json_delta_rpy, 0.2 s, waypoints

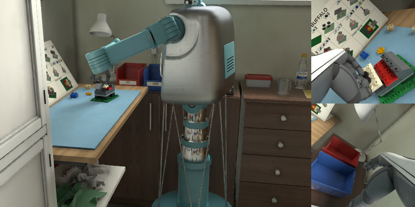R 299 -468 284, 0 0 -100, 100 0 0, 96, tips 15 -12 123, 21 106 124, 4 106 125. L 442 168 89, 1 0 -100, -99 -12 -1, 4, tips 18 -33 105, 18 -60 106, 6 -44 74. Base. Camera -590 1696 557, 41 -86 -29, -90 -43 0

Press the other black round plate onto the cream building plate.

{"right": {"position": {"x": 0.5, "y": 0.2, "z": -0.9}}, "left": {"position": {"x": -1.8, "y": -0.9, "z": -6.0}, "rotation": {"roll": 0.2, "pitch": 0.7, "yaw": -0.1}, "grip": 0.05, "thumb": {"thumb_x": -0.2, "thumb_y": 0.8, "thumb_z": 0.5}, "index": {"index_x": -1.0, "index_y": -0.9, "index_z": 3.1}, "middle": {"middle_x": -0.1, "middle_y": -0.2, "middle_z": 0.3}}}
